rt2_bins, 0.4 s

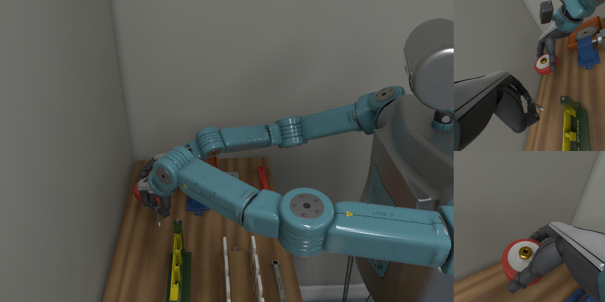R 702 -214 1016, 45 44 -78, 70 -72 0, 94, tips 14 -10 124, 21 99 125, 4 100 125. L 657 -34 1076, 0 0 -100, -73 69 0, 2, tips 18 -34 106, 18 -58 107, 7 -45 63. Base. Camera 488 728 1745, 0 -84 -54, -100 0 0

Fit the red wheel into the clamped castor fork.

0 128 128 128 128 128 128 44 128 128 128 128 128 128 128 128 128 128 128 128 128 128 128 255 128 128 128 128 128 128 128 128 128 124 129 104
